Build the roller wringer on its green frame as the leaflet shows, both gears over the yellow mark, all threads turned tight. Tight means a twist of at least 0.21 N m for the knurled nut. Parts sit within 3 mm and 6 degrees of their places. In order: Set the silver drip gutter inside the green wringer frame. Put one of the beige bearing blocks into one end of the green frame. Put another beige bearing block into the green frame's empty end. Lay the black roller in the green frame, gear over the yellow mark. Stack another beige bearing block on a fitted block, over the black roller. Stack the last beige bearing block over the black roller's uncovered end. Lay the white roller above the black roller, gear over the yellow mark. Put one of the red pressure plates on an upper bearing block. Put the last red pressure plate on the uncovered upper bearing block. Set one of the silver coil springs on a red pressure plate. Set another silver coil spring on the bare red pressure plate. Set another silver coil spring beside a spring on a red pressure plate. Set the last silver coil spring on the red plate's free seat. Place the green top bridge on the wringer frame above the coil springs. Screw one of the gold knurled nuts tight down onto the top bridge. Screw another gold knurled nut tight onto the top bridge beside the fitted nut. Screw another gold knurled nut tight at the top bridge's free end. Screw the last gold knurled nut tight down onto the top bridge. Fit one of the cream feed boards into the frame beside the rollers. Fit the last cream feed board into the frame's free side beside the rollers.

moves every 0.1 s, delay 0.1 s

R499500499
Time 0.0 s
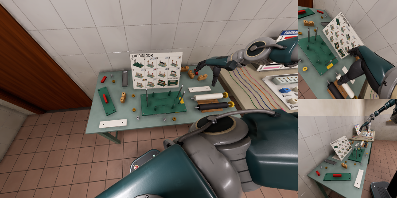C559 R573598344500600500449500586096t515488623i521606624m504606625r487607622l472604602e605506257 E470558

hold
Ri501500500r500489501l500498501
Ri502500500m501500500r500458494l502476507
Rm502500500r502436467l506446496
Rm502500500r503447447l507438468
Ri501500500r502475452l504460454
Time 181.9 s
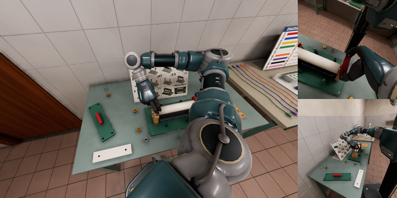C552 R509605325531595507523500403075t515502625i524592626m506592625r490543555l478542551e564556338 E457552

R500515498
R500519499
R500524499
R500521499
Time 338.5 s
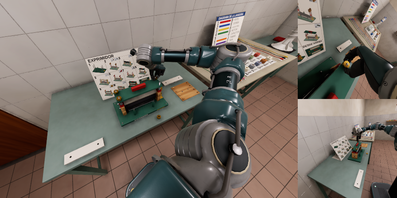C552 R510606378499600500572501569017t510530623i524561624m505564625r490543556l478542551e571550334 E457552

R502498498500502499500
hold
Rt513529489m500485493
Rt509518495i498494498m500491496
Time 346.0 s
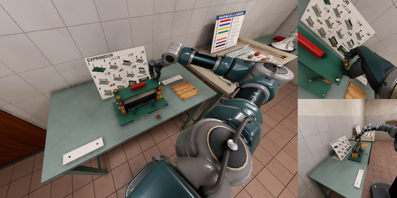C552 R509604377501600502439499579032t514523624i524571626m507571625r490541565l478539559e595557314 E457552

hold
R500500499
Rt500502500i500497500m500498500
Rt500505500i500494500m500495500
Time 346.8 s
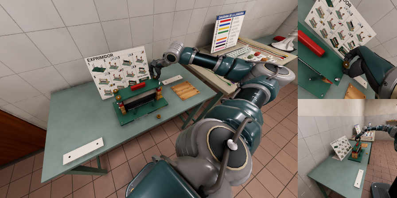C552 R509604377500600501438499579023t515528624i524564626m507566626r490540566l478539559e595557313 E457552

R500500498500501500500t501510498i499495498m499495498
R501500498500510500500t503523492i498490496m499490495r500500497l500500498
R500500499500522500500t504533486i497485493m499484492l501500497
R500499499500529500500t504527490i498486495m500486494r500500497
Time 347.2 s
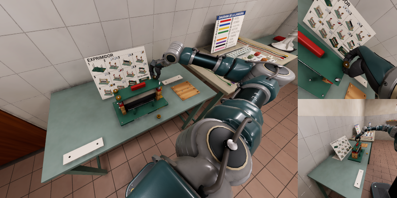C552 R509604377500600501447499585019t514530624i524562626m506565625r490540564l478539558e594557314 E457552

R500499500500530500500t506529488i497485494m500485493r500500497l501501498
R501499501500521500500t509530487i497485494m500484493r500500497l501500498
Rt512530487l500500498
Ri497488495r500500497l500500498
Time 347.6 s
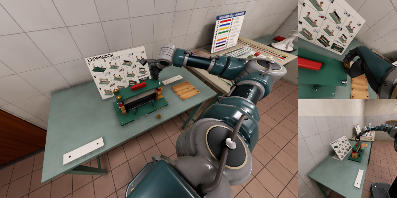C552 R509604377500600501478499598016t507531623i525560624m506565625r490540561l479540555e592556318 E457552

R502498500501501500500t515530487m499483493l500500498
hold
Rt516530487i496487495r500501498l500501498
R502498500500502500500
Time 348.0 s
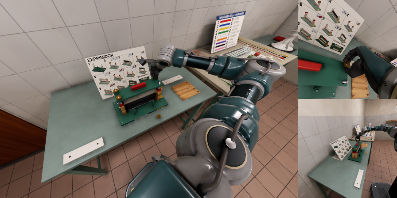C552 R509604377499600501478499598016t508531623i525560625m506565625r490540558l479540553e592556318 E457552

R502499500500516500500
R503499501500534500500t517530487r499501499l500501499
R503498501500530499500
R502498500500514499500t518531487i496484494m500484493r500501499
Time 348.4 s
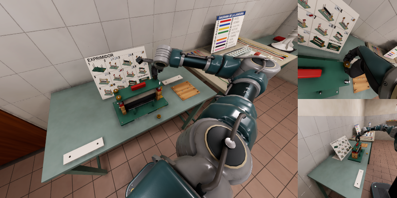C552 R510604377499600501507499600017t508531623i524561625m506564625r490541557l478541551e586555323 E457552

hold
Rt517532486i496482493m500488495r500501499
Rt514528489i497484494m500490495
Rt507512497i498493498m500496498
R499497499t500499500i500501500m500501500r500499500
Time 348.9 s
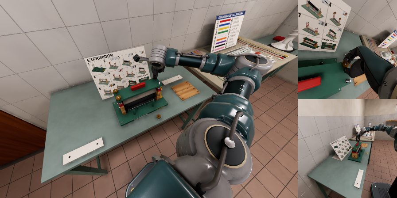C552 R510604377500600501513499599017t510530623i525562625m506562624r490543556l478542551e585555324 E457552

R498488498t500499500
R499479497500499500500t500499500i500502500m500502500
R499480490500490500500t501499500i500502500m500502500
R501490481500478500500t502493500i500507500m500508500r500499504l500499501
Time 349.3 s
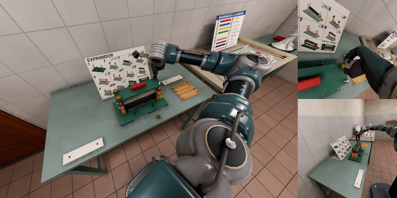C552 R510598376500600501507499600021t510529624i525565626m506564624r490541556l478542551e587555323 E457552

R503496475500471500500t504488501i499512500m500513501l501498505
R506499473500469500500t504488501i499512500m500513501r500499507l500499504
R506500474499469500500l500499503e524508468
R506500474499468500500m500503500r500499503l501498503e523510468
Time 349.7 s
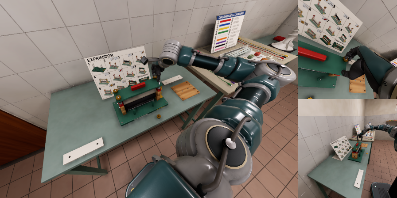C552 R511597366500600501463499593046t514516625i524577626m506578625r490540562l478540555e597557311 E457552

R506501474500468500500t501499500r500500502l501498503
R507502473500468500500r500500502
R506506474500468500500
R505510475500469500500r500500502l500501501
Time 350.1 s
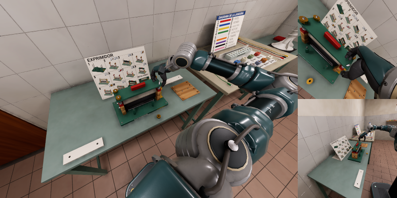C552 R514599355500600501425499566048t515515625i524578626m506578625r490540565l479538558e604560299 E457552

R504516475499469500500e507506484
R503521475499468500500l500501501e505508488
R503527476500468500500
R502533477500468500500
